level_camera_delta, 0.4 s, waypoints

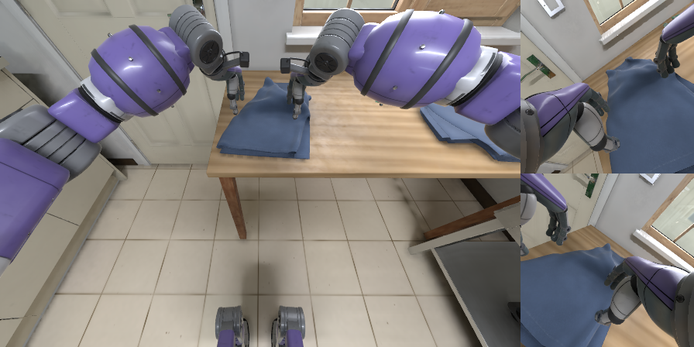R 98 302 457, -5 100 3, -5 -3 100, 53, tips 14 13 124, 21 81 126, 4 81 125, -13 81 122. L -68 301 477, 8 100 2, -14 3 -99, 54, tips 15 -13 124, 21 -81 125, 4 -81 125, -13 -82 122. Base. Head 0 54. Camera 1214, 0 81 58, 100 0 0

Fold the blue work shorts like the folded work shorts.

R498517433485498494515t500490500i500509500m500509500r500510499 L473518438485495507515t500510500i500490500m500491500r500490500 B501500500
